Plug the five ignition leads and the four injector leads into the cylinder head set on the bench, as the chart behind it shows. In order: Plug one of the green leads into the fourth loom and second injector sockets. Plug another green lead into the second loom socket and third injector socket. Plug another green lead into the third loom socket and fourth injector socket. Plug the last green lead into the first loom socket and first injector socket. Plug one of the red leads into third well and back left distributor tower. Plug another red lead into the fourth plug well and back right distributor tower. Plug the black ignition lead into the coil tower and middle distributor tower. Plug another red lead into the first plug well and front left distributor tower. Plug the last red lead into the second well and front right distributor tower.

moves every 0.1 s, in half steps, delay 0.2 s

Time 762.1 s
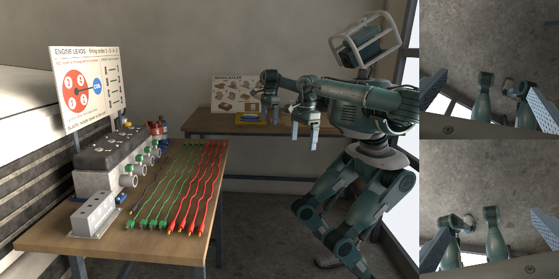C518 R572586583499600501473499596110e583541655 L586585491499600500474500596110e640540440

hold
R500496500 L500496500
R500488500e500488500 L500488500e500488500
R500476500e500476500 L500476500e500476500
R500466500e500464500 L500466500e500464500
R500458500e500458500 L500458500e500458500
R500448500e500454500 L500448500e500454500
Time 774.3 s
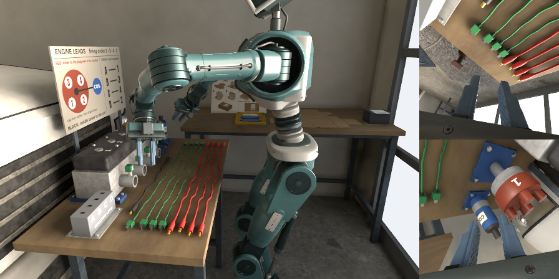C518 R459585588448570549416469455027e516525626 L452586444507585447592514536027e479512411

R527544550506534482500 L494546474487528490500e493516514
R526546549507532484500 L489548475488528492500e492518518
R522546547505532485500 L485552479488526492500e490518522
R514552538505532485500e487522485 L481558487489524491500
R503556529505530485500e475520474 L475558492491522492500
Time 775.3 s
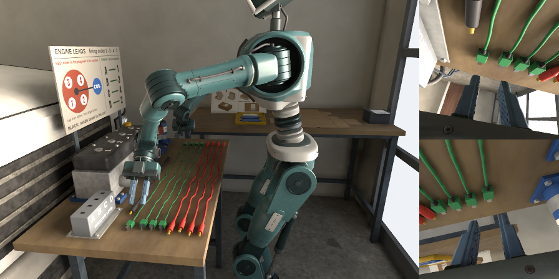C518 R465613609503571570400497508027e508538614 L443614435493572431600501491027e475527425

R496510498 L496508501500502500500
L500500500500500500500
R500500500
R498502501 L500500497
R497512503 L498506491
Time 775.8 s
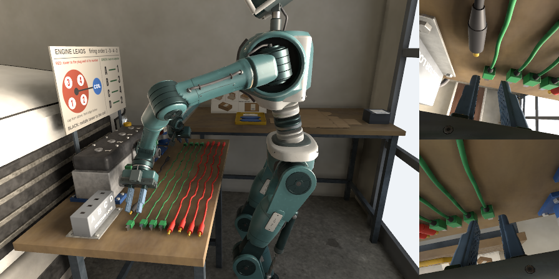C518 R463618609510570570401500514027e507541611 L440619436491571430599500487027e475530426

R497522503500498500500 L497512484
R498526501 L497520479
R497526500 L496522477
R489516502 L497520479
R479504503 L498516483
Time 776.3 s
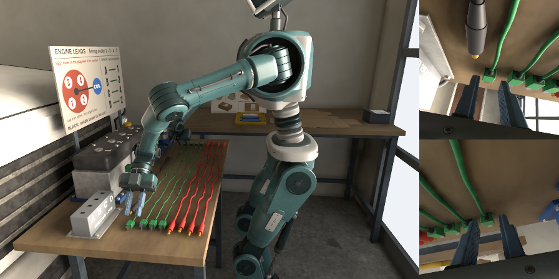C518 R462623609509570571401500513027e506544608 L440622432491571430599500487027e476532425

R483500502 L499510490
R496500498
R511500498
R520500499
R516500507 L500500500
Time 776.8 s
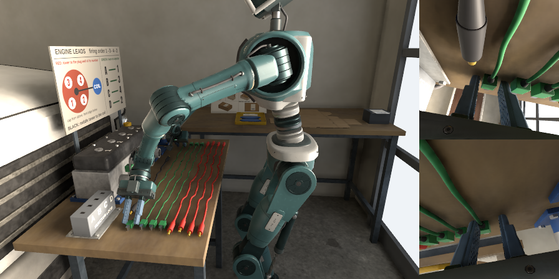C518 R460624609509570570401500513027e505544607 L439625429491571430599500487027e477534424

R507500515
R504500523
R503500529
R501500520
hold
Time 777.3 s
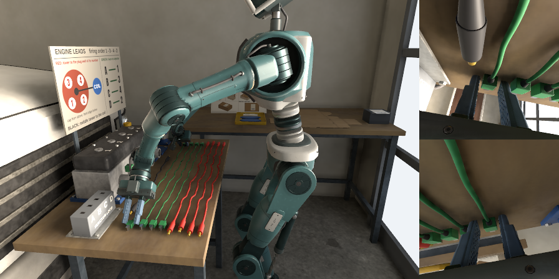C518 R463624613509570571401500513027e508544611 L439625429491571430599500487027e477534424

hold
R500500500500500500473 L500500500500500500474
hold
hold
hold
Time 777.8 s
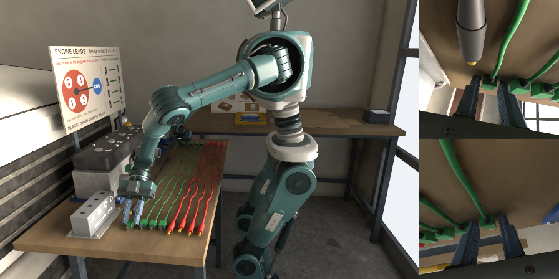C518 R463624615509570570401500513022e508543611 L439624429491571430599500487018e477534424

hold
hold
R510476499495504504500 L510476499505496503500
R519448497492508509500 L521450500509492508500
R525424492489514515500 L530424498515486511500
R530416485487516516500e533452551 L533414498516482513500
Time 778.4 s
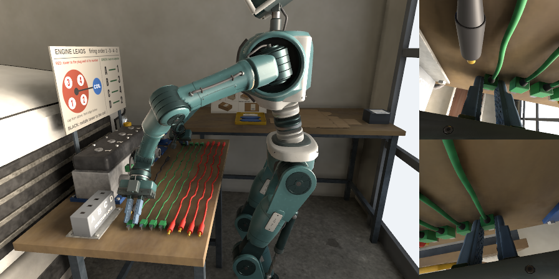C518 R464621614509572569401498515017e511540615 L441621429491572432599502488017e478529419

R522420468486518520500 L527422501520480514500
R513434447484522521500 L516442507521480516500
R500456429483522523500 L503466510523478517500
R489472420483522523500 L493482514523476517500
R484482414480522523500 L489490515524478519500e514490480
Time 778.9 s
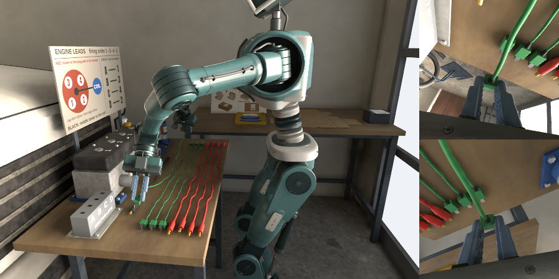C518 R469601605505582557407483531017e516532624 L447603430490582444598516506017e485519404

R484484411480522523500 L487492516526478518500
R484484411481522524500e475506477 L489492515526478518500
R483484409481520524500 L487492516524478519500
R481482411481520524500 L487494516524480519500
R483482412483522523500 L486492515524480519500
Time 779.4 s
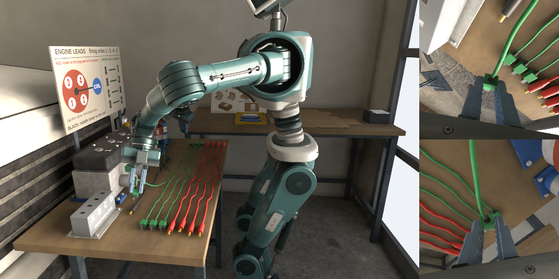C518 R465596582496591542420472553017e510535618 L444600434485591461591528532017e489517398

R483482412483522523500 L486490515524478519500
R483482412481520524500 L487492516523478517500
R481482413481520524500 L487492516523478517500
R481482413481522524500 L486490515524478519500
R483480412481522524500 L485490513526480518500
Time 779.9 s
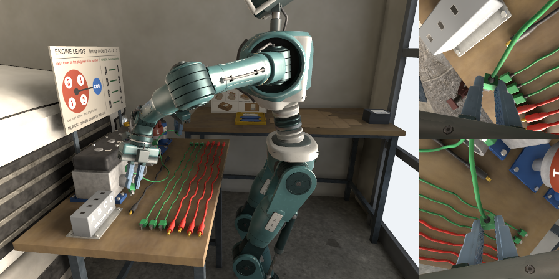C518 R461591558482594528439467572017e504540608 L441598438475594477577533555017e494518393

R483480412482520526500 L486490515526480518500
R481480413482520526500e476512447 L487490516524478519500
R481480413481522524500e476510444 L486488515524478519500
R481480413481522524500e478510440 L483488514524480519500
R481480413481520524500 L485490513524478519500
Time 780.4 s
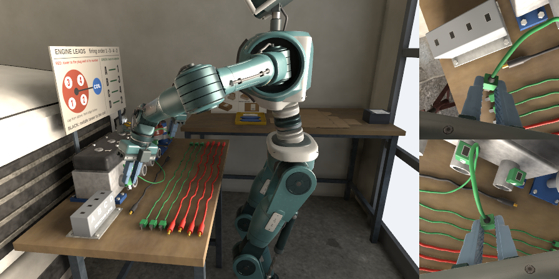C518 R456586535466592518463469588017e497544594 L437595442462592492558530576017e500519389

R481478413481520524500 L486488515524478519500
R482478415483520523500 L485488513523478517500
R477484424484520524500 L479492513523480517500
R471492435483520523500 L474498512523480517500
R461502454484518521500 L465508511521482516500
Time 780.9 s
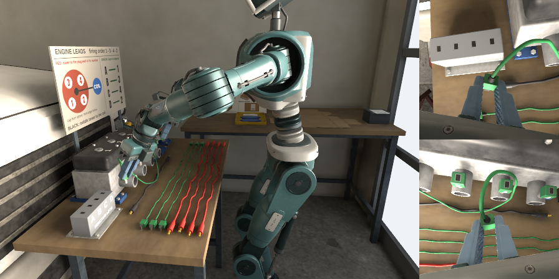C518 R451581512449586511486480597017e493547576 L432592446447585503536520591017e503521387

R454510471486516520500 L455514512520482514500
R447520487486516520500 L448522510517484514500
R443526498486514517500e505508496 L444526508517484514500e477522522
R446528504487512516500e503506497 L446528507516486513500
R450526506490512513500 L450526506512490511500
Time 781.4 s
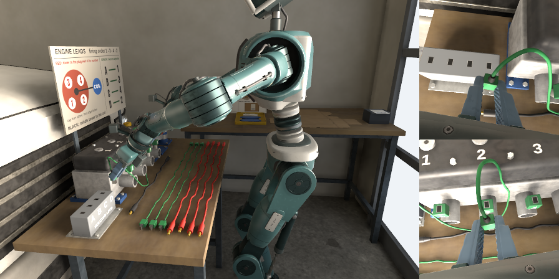C518 R439583503436576509505493600017e494550569 L421595449435576508519506598017e500526390

R471516503494506508500 L470516505508494506500
R490504501
R500500503
hold
hold
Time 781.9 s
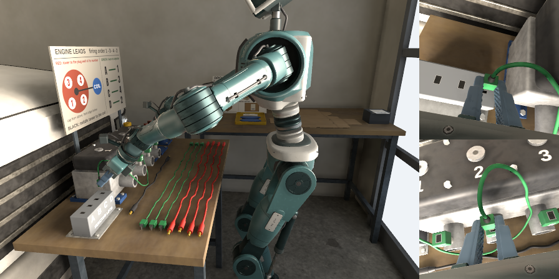C518 R431587504430571508512500599017e494551569 L413600450430571509512499599017e497530393

hold
R499508498 L500508497498500504500
R497518500498502501500 L500516497499500508500
R497520500 L499518498501502507500
R499516498 L500516500501502504500
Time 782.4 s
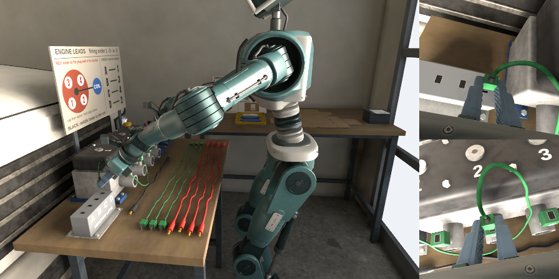C518 R430589504430571509512500599017e495552569 L413601449428569509512500599017e498531393

R500514500 L500516500
R500514500 L500516500
L499510498
hold
R500506500
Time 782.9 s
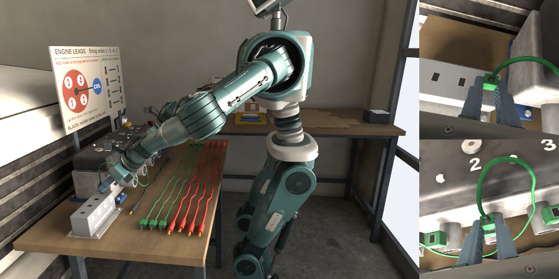C518 R430592504430570509513500599017e496553568 L413604449426567510513500599017e498534394

hold
L499508498
R500512500 L499514498
R500520500 L499520498
R500528500 L499526498
R500530500 L499532498
R502530499 L502530499
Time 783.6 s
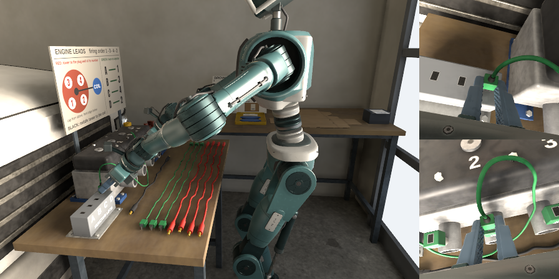C518 R430593504429570509513500599017e496554568 L413605449426567510513500599017e498535394

R504520499 L503520497
R502508499 L502508499
R500498500 L500498500
R500496500 L499496498
hold
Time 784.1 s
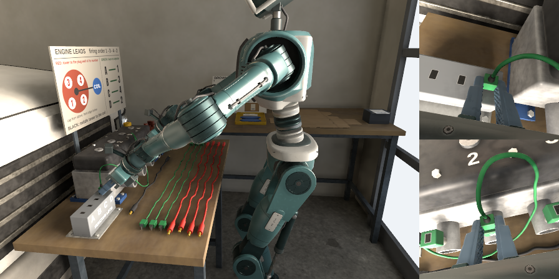C518 R430594504429570509513500599017e496554568 L413607449426567510513500599017e498535394

hold
R500496500500500500510 L500496500500500500510
R500496500500500500507 L500496500500500500507
hold
hold
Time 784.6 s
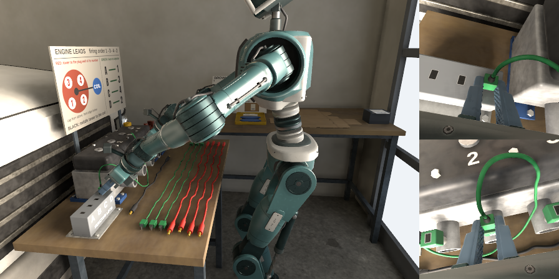C518 R430594504430571509513500599023e496554568 L413607449427568510513499599017e498535394

hold
hold
R511492498 L513492497
R529474497502498499500e494492508 L532476494499500498500
R553458494505494496500e491488511 L554462493495504497500e525468468
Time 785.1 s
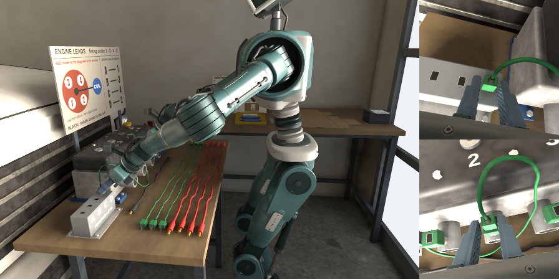C518 R430593504430571509512500599024e496554568 L413606449427568510513499599024e499534394

R574454492511490488500e492486507 L576456490487512490500e533456461
R585458495514484480503e493486504 L585456488480516486503e537454463
R585464504517480477500e494486508 L586464487477520483500e534458469
R572478523519478476500 L570476490475522480500e523470480
R551492544519478476500 L548490491475522480500e509478489
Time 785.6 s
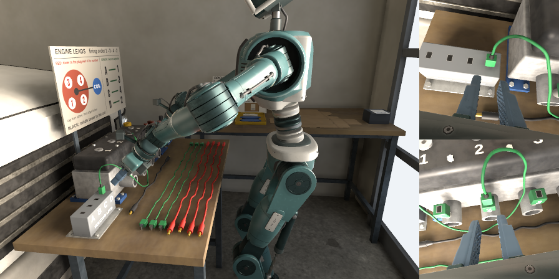C518 R448583502437577508502492600027e494551571 L430595447433574508522509597027e507524384

R532508565520478475500 L529502494475522480500
R518518579520478475500 L518508493475522480500
R512520585519478473500 L512510495475522480500
R512520585518480474500 L509512495475520480500
R512520585519480476500e515478564 L509510495473520481500
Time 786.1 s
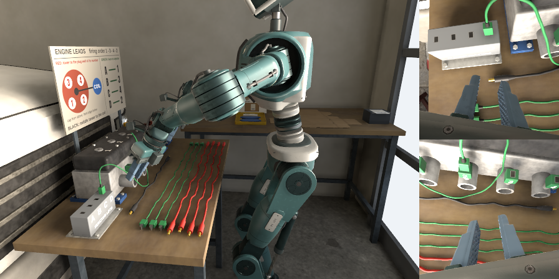C518 R458584517453587512479476595027e496548585 L440594444449586502544524587027e506520385

R513520586520478475500 L510510494474522482500
R513520586520478475500 L510508494476522481500
R513520586519478476500 L509510492475520480500
R512518587519478476500 L508508493475520480500
R512518587519478476500 L509508492476520481500
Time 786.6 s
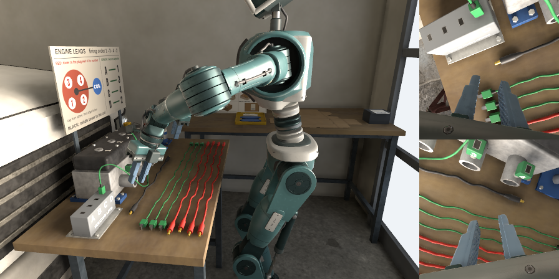C518 R462589540471593520454468583027e501543601 L443597443464593489565533569027e499519390

R513518586519480476500 L509508492476522481500
R513518586519480476500 L509508492474522482500
R512516587519478476500 L508508493474522482500
R512516587520478475500 L509508492475520480500
R510516586520478475500 L509506492475520480500
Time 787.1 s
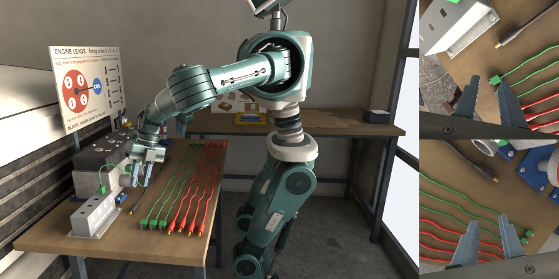C518 R465594564486594532432467566027e507538613 L445599441477594473582534546027e492519396

R512518587519478476500e518478527 L509506492474522482500
R512516587519478476500 L506506492474522482500
R510514589519480476500 L506504492476520481500
R510516586519480476500 L506506492476520481500
R509516584519478476500 L508508493476522481500
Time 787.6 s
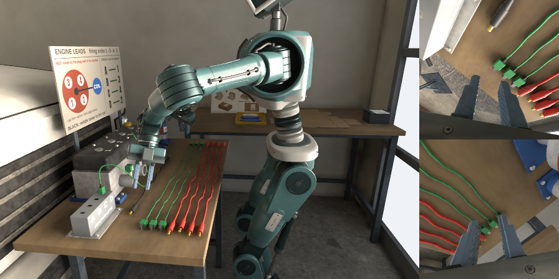C518 R468598587499588547414475544027e512534620 L448601439486588455594526522027e485519404

R508524574517478477500 L508516493476520481500
R507534560517480480500 L505526493477518483500e477514541
R504546541517482480500 L502540496479518484500e477518546
R502554524516482481500 L499552496480518486500
R502558514513484484500 L499558496481516487500
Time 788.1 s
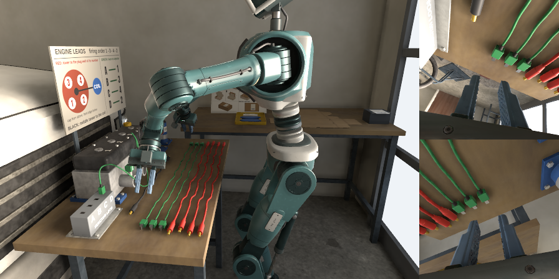C518 R470605607506578562404489524027e514534622 L449605437491579439599511500027e479522414

R501560507511486485500 L500560497485512489500
R500544503508490491500 L500544500491510492500
R500522500505496496500 L500522500
hold
hold
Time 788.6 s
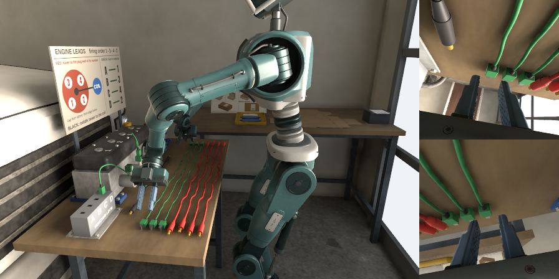C518 R470618610508571570401500512027e511541615 L449618437491571430599500487027e477531423

hold
R501512502 L497512497
R503522503 L498524494
R503528503 L499528496
R498524501 L499524498
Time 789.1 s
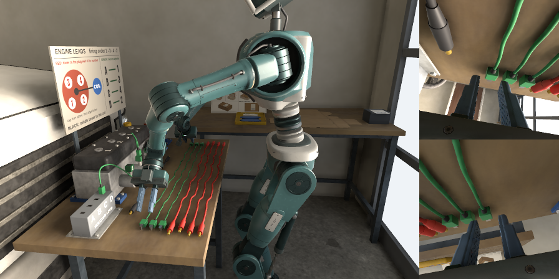C518 R471620610508570571401500512027e511542615 L449620436491571430599500487027e477532423

R487516500 L489516502
R477506501499500498500 L477506504
R483500502 L481500503
hold
R510500499e498492504 L510500499
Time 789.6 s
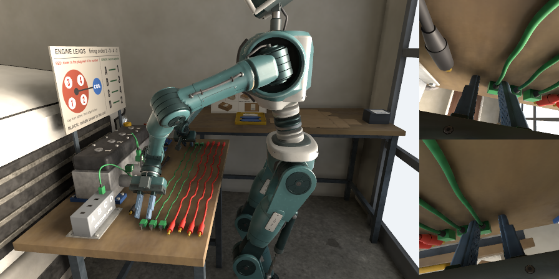C518 R468624611509571570401500512027e509544612 L446625436491571430599500487027e477535426

R520500499e506494510 L520500496
R517500504e509496511 L515500490
R507500515 L504500483
R502500524 L496500477
R503500529 L497500471
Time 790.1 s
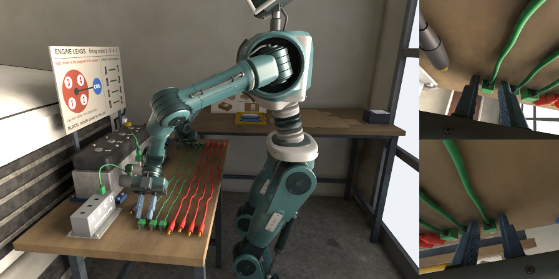C518 R470624611508571570401500512027e511543614 L448625435491571430599500487027e477534424

R501500520 L499500480
R501500507 L499500493
hold
R500500500500500500473 L500500500498498501473
L500500500
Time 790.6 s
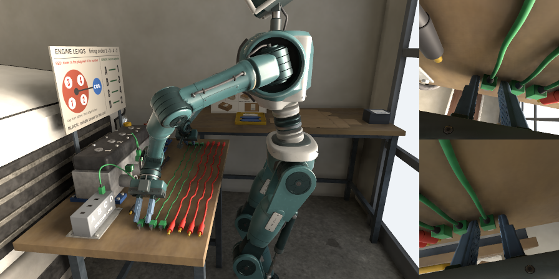C518 R471624616509571570401500512027e512542616 L448625430491571430599500487027e478534421

hold
hold
hold
hold
R500472500497504505500 L501472502505496503500
R500440497492510512500 L503440503511490507500e503454463
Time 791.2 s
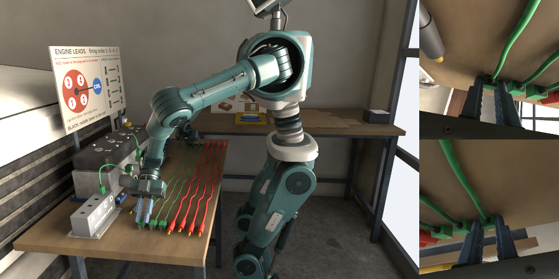C518 R471624616509571570401500512017e512542616 L448625430491570430599501488017e478534421

R499414493486516517500 L501414502516486513500e510436447
R500408484484520519500 L503410500520482514500e520438438
R495422467483522523500 L497426500523478517500
R491444450481522524500 L494450500524476519500
R488464437481522524500 L489474499524476519500
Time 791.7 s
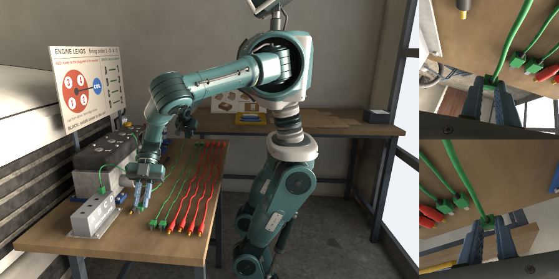C518 R471606613506579561404488524017e518532625 L448607431491579439599511500017e482520408

R486478428481522524500 L486488499524478519500
R485484424481522524500e485502489 L486494499525478520500
R483484425481524524500 L485494497527478519500
R483482425480524525500 L483494499526478518500
R483484425480522525500 L483494499524478519500
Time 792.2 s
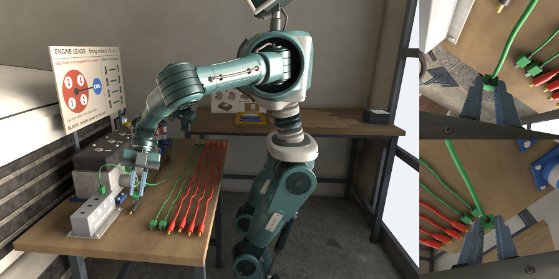C518 R467598595498589546416474547017e516532624 L445601431487589456593526525017e490518398

R483484425480522525500 L484492500525476520500
R483482425481522524500 L485492497525476520500
R483482425481522524500 L483492499525478520500
R483482425480522525500 L483492499525478520500
R483480425481522527500e480510477 L483490499527478519500
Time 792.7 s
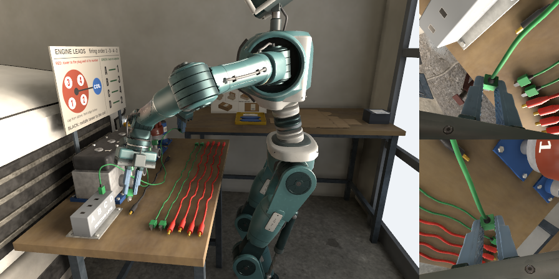C518 R463593575485594531435467568017e512536619 L440599430478594474579533551017e497518390

R483480425481522527500e478510474 L482490497526478518500
R482480426480522525500 L482490497524478519500
R482482426480522525500 L483490499525478520500
R483480428481522524500 L483488499525478520500
R483478428481522524500 L483490496524478519500
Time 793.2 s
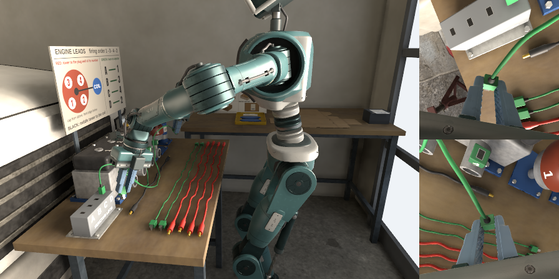C518 R458588555468593518459469585017e506540611 L436596430464593490560531573017e505518385

R482478426480522525500 L482490497524476519500
R483480428481522527500 L482490497525476520500
R480482433481522527500 L479492497525478520500
R473488441481522524500e484516456 L475496498524480519500
R462498456483520523500e489512465 L463504500523480517500
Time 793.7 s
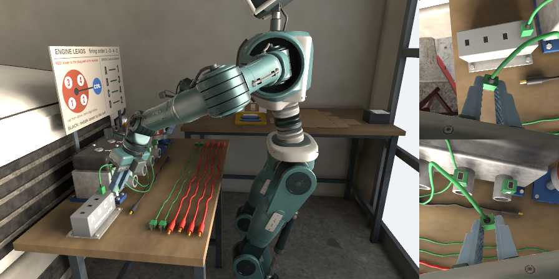C518 R453582535449586511484478596017e501546599 L431594429449586501538521590017e512519381

R454508471484518521500 L454514502521482516500
R447520487484516519500 L444522506520482514500
R442528497486516517500 L441526508517484514500e467522523
R440530504487514516500 L441528508515486514500e467526526
R448528507489512515500 L448526507513488512500e473528523
